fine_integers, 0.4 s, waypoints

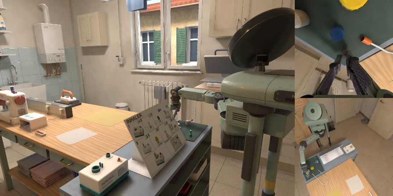R 877 -325 846, 30 -17 -94, 49 87 0, 13. Base. Camera -123 808 1382, 73 -64 -24, -66 -75 -3
87659,-32515,84593,7132,27071,-1275,1281,0,0,0

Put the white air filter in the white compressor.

87631,-32352,87855,7258,27034,-1236,22,-8,6,-1
